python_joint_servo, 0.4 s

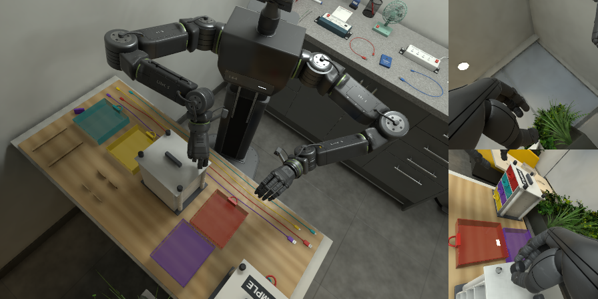R joints 101 40 -94 119 66 -69 62, 492 -54 245, 0 -1 -100, 92 39 0, 10, tips 12 29 104, 20 53 105, 5 52 105, -8 36 47, -18 35 42. L joints 85 69 -103 126 -46 -35 125, 546 148 280, 75 -44 -50, -43 25 -86, 26, tips 13 -20 104, 17 -59 105, 3 -58 105, -10 -59 102, -23 -61 92. Torso joints 800. Base. Camera 890 42 1010, -52 -4 -85, -30 94 14
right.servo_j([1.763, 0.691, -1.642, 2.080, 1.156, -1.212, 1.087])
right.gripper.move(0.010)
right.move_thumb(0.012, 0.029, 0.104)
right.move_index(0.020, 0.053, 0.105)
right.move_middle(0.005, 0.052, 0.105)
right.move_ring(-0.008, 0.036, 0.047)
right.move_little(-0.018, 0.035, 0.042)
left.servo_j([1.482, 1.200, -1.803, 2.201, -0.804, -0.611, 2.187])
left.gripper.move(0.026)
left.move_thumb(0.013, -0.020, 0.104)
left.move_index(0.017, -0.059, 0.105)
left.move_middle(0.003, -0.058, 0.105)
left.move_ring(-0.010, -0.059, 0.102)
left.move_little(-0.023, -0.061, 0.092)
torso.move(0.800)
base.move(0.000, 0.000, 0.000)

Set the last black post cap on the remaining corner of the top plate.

right.servo_j([1.768, 0.651, -1.661, 2.076, 1.148, -1.196, 1.113])
right.gripper.move(0.000)
right.move_thumb(0.013, 0.040, 0.101)
right.move_index(0.019, 0.045, 0.103)
right.move_middle(0.005, 0.048, 0.104)
right.move_ring(-0.009, 0.036, 0.047)
left.servo_j([1.481, 1.200, -1.802, 2.201, -0.806, -0.610, 2.189])
